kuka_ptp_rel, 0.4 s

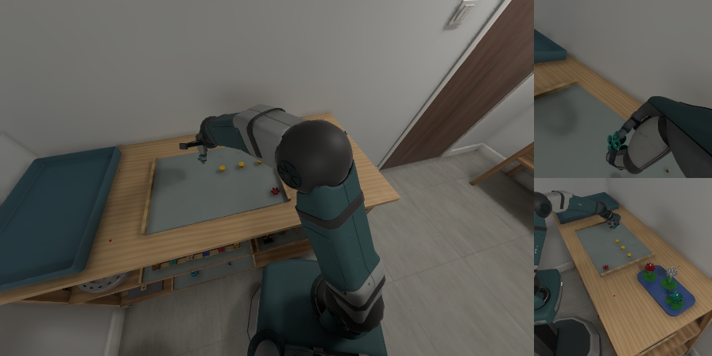R joints -47 27 93 20 25, 483 488 100, -12 24 -96, 89 45 1, 13, tips 16 26 124, 16 63 125, 7 45 62. Torso joints 492. Camera 14 181 615, 60 6 -80, 10 -99 0

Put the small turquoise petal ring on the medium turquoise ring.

PTP_REL {A1 9.52, A2 -7.08, A3 7.95, A4 -0.85, A5 -0.15}
GRIP(0.0)
